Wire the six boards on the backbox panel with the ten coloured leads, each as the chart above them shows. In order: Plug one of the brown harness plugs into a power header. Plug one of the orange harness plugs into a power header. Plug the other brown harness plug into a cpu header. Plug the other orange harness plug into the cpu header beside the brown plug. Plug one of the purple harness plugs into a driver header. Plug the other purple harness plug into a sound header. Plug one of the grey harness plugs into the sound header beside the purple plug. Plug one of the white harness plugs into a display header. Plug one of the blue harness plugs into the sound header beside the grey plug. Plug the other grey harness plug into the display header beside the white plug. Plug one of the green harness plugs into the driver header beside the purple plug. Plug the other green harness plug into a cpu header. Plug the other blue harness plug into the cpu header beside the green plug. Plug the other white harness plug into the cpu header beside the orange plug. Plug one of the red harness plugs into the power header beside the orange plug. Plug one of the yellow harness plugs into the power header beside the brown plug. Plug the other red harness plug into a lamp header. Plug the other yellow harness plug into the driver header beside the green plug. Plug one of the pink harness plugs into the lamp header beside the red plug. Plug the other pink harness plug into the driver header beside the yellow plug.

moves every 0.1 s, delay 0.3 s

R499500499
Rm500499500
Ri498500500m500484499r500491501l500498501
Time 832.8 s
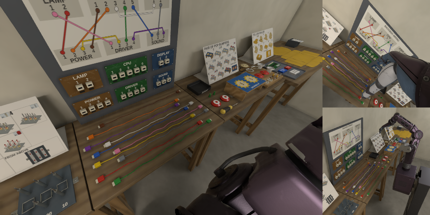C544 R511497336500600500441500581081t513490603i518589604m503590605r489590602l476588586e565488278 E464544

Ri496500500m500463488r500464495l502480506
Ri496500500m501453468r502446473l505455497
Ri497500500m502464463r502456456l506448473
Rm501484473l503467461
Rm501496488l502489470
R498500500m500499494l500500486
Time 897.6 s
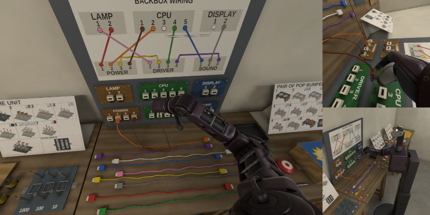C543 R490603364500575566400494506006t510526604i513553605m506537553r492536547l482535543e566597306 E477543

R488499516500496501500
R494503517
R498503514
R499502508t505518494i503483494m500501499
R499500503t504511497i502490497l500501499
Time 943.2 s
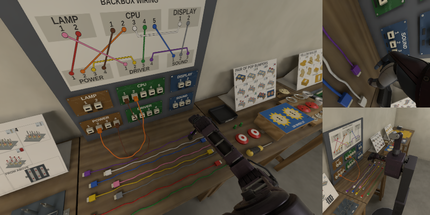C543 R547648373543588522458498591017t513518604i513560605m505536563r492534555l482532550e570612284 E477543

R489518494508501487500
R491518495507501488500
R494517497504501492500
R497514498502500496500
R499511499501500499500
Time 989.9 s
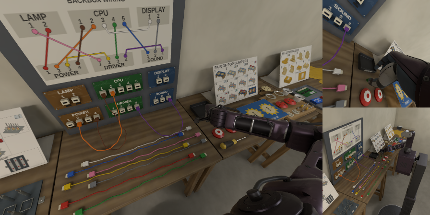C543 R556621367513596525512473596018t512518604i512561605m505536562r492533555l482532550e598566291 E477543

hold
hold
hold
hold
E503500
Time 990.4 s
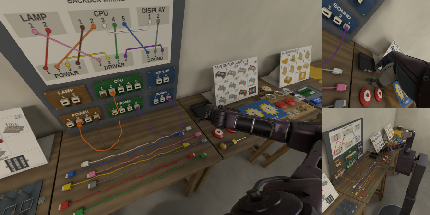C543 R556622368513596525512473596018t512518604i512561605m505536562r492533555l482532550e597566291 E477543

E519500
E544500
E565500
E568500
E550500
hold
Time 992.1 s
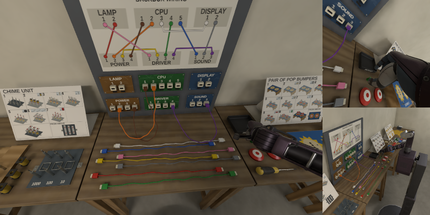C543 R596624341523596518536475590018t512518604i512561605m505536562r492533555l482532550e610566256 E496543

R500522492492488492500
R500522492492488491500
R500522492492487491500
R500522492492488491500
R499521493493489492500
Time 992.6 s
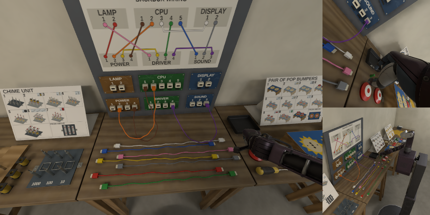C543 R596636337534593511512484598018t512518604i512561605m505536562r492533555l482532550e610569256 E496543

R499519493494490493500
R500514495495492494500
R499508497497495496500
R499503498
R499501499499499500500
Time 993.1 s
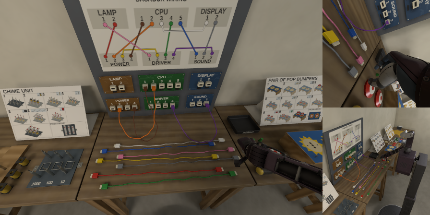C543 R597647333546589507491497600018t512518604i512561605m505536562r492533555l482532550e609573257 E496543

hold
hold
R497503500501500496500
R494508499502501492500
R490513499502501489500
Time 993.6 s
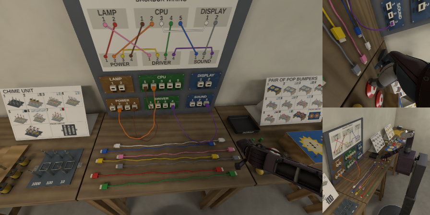C543 R597648333546588507489498599018t512518604i512561605m505536562r492533555l482532550e609574257 E496543

R488517499502500486500
R488519498503500485500
R489518498503501486500
R492516499502501491500
R496515499501500496500
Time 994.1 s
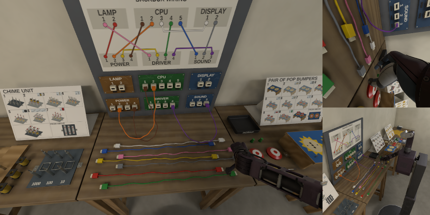C543 R593655333564576510489497599018t512518604i512561605m505536562r492533555l482532550e603586259 E496543

R498512499
R499507500
R499503500
R499501500
hold
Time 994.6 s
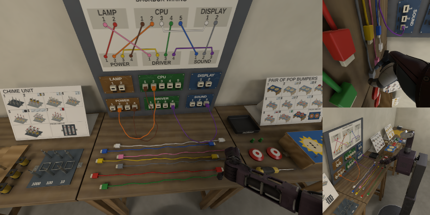C543 R592662332570571511489496599018t512518604i512561605m505536562r492533555l482532550e599594259 E496543

Rt500505500i500495500
Rt501505500
Ri500495500
Rt501504500i500495500
Rt501504500i501495500
Ri501495500
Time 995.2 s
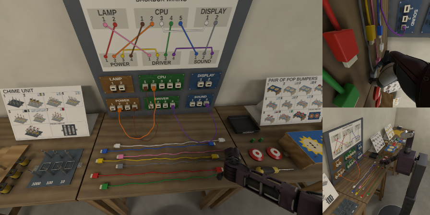C543 R592662332570571511489496599012t512522604i513557605m505536562r492533555l482532550e599594259 E496543

Ri501496499
Rt501509498i501490497m500500498r500501499l500501499
Rt502513496i502487495m500500497r500500497l501500498
Rt501508498i500493498
Rt502509498i501492498m500500497r500500498l501500498
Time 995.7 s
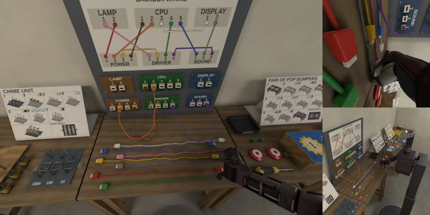C543 R592662332570571511489496599009t512524605i513553606m505536562r492533555l482532550e599594259 E496543

Rm500500497r500500498l500500498
Rr500500498
Rm500500497r500500498l500500498
hold
R499497500500499500500t502512497i502489497m500500497r500501498l501501498
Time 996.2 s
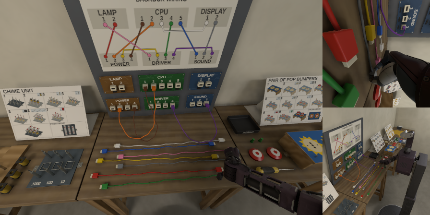C543 R592662332570571511489496599008t512524605i513552605m505537557r492533551l482533546e599594259 E496543

R499492500500496500500i502488496
R498484499500492499500t501513496m500501498r500501498l500501499
R497476499500487499500l500501499
R495470500500484499500
R492468501499483500500t501514496i501487496r500501499l500501499
R488469502499482500500t501512496i501488496
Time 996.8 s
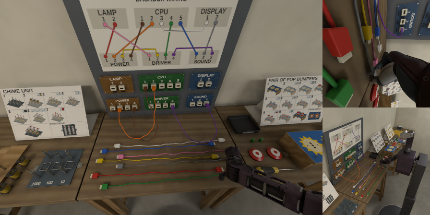C543 R591657332569570517481496598007t513525605i514552605m505537554r492534548l482534544e603588258 E496543

R483471504500482499500t502515495i502485495
R477474506500482499500t502512496i502487496m500500499r499501499
R471477508500482500500
R468479510500482500500t501513496
R466480510500481500500t501513497i502488496
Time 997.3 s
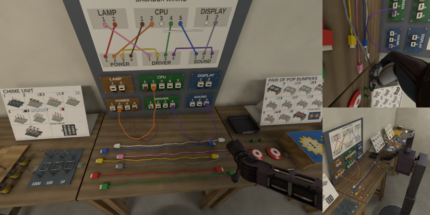C543 R585641334561569538450497587007t513525604i513552606m505538553r492535547l482535543e609574256 E496543

R465480510500481499500
R465480510500482499500
R466481511500482500500
R467482510500482500500t501515495i502485495
R472484509500485500500t501514496i502487496
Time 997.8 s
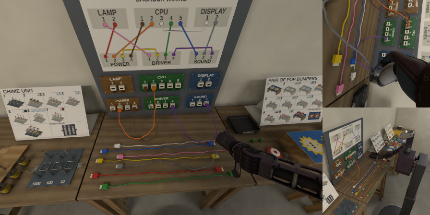C543 R567630340546569556424498565008t513525605i513552605m505538552r491536547l482535543e609572259 E496543

R480488506500490500500t501513496i502488496
R489494503500494500500
R495497501
hold
hold
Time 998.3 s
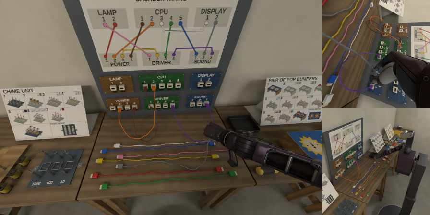C543 R553622345530569566410499543008t512525605i513552606m505538552r491536547l482535543e607572263 E496543

hold
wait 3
Re499507496
Re498513493
Re497515493
Re497516492
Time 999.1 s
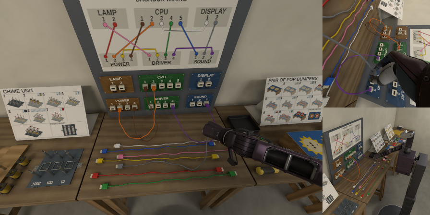C543 R552622345529569566409498542008t512525605i513552606m505538552r491536547l482535543e607573263 E496543

Re496518491
Re494520491
Re493521491
hold
Re497506498
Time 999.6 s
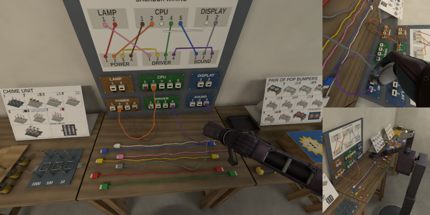C543 R552622345529569566409498542008t512525605i513552606m505538552r491536547l482535543e605583259 E496543

hold
hold
B501499500
B508495500
B521487500
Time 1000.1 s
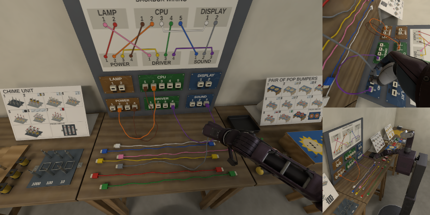C543 R553622345529569566409498542008t512525605i513552606m505538552r491536547l482535543e604587257 E496543

B534480499
R502504506499500500500 B541476499
B539476500
B531481500
B517490500
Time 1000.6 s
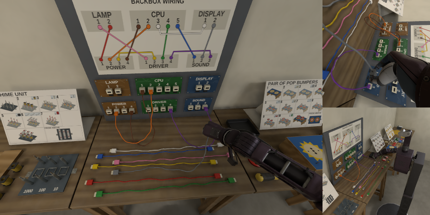C543 R553622346529569566409498542008t512525605i513552606m505538552r491536547l482535543e604587258 E496543

hold
hold
hold
hold
hold
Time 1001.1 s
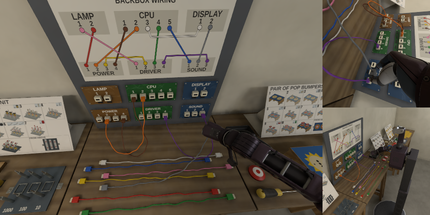C543 R552621344529569566409499542008t512525605i513552606m505538552r491536547l482535543e604587257 E496543

hold
hold
hold
hold
hold
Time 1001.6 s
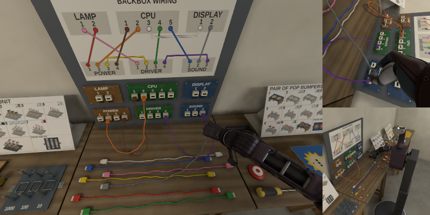C543 R553622345529569566409499542008t512525605i513552606m505538552r491536547l482535543e604587257 E496543

R499502503500498500500
R498504506499496500500
R497507512499491500500
R497510518498487500500
R497512523498484501500t502514496i502487496
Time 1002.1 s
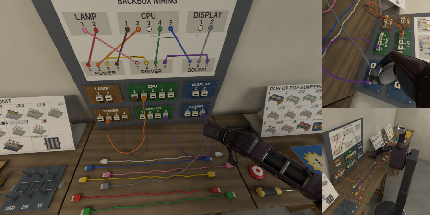C543 R552623346528569566408499539008t512525605i513552606m505538552r491536547l482535543e603586258 E496543

R497514526498483501500t503516495i503484495
R498514527498483501500t503519493i503482493
R497514527498483500500t503521492i504479492
R495512526499483501500t502519494i503482493
R495511525499484501500t501516495i501484494
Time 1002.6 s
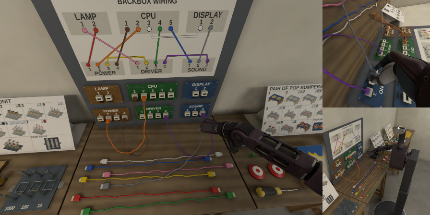C543 R551630359508572569401499512007t513525605i513552606m505538552r491536547l482535543e601582270 E496543

R495510524499488501500t502513496i498486495
R496509523499493500500t503512497i500488496
R497506521500497500500
R498504518t502514496i502487496
R499503513t501513496i502488496
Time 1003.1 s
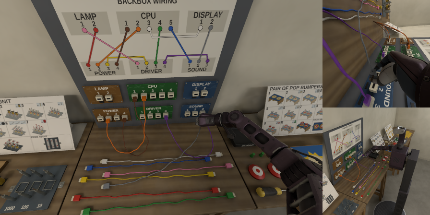C543 R549636372490574567401497488007t513525605i513552606m505537552r491536547l482535543e588590284 E496543

R499502508
R499500503
R499499500500500499500
hold
hold
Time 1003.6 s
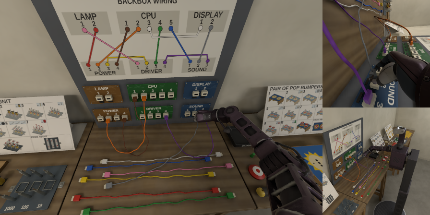C543 R548638379489574567401497488007t514525605i513553606m505537552r491536547l482535543e581591290 E496543

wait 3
R499499498
hold
hold
Rt500512496
hold
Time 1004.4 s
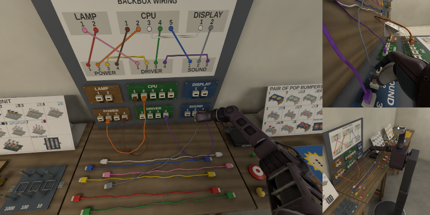C543 R548638379490574567401498487007t514525605i513553606m505537552r491536547l482535543e581591290 E496543

hold
R499499502500498500500
R499498504500496500500
R499498505500497500500
R499499503
